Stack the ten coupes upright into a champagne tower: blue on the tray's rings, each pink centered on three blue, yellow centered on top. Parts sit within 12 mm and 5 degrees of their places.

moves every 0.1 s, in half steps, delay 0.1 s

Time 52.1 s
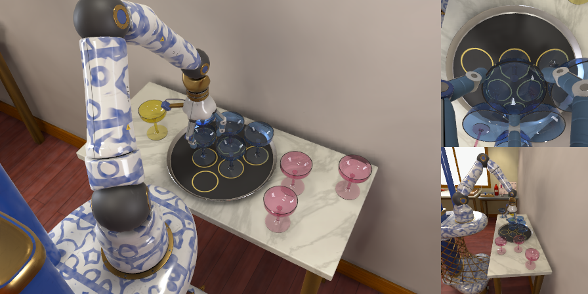C548 R477727461500600500545500589079t500452646i542524646m460523646e443605417

R500504500
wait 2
Rt500508499i489493498m510493498
Rt500503500i496498500m504498500
Rt500499500i501500500m500501500
Rt500499500i501501500m499501500
Rt500498500i501501500m499501500
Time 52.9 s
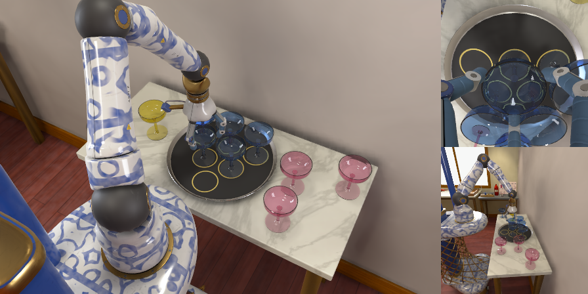C548 R477728461500600500545500589083t500450646i543525646m458524646e443606417

Rt500498500i502501500m498501500
Rt500495500i504502500m495503500
Rt500497500
Rt500498500m497502500
hold
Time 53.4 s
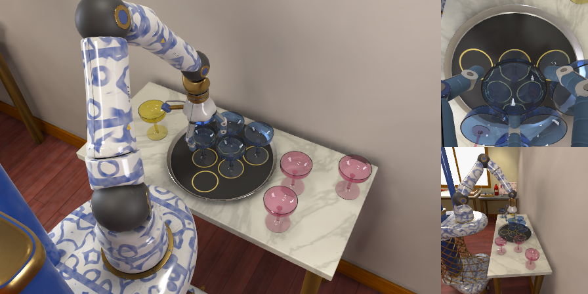C548 R477728461500600500545500589092t500446646i547527646m453527646e443606417

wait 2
R500478500
R498456501
R490442500
R480442503
